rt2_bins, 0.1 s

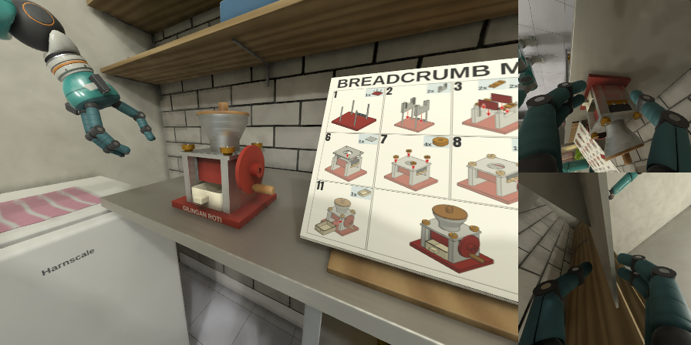R 519 -357 259, 12 94 32, -82 -9 56, 35, tips 0 -27 145, 12 26 146, -12 26 146. L 491 428 157, 32 -37 -87, 95 9 31, 65, tips 0 46 146, 12 -34 147, -12 -37 147. Base. Head 18 14. Camera 197 29 185, 92 30 -24, 31 -95 0

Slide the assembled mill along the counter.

0 124 121 144 128 128 128 183 128 128 128 128 128 128 128 128 128 126 127 127 131 121 119 161 128 126 128 128 131 128 128 131 128 128 128 128 128 128
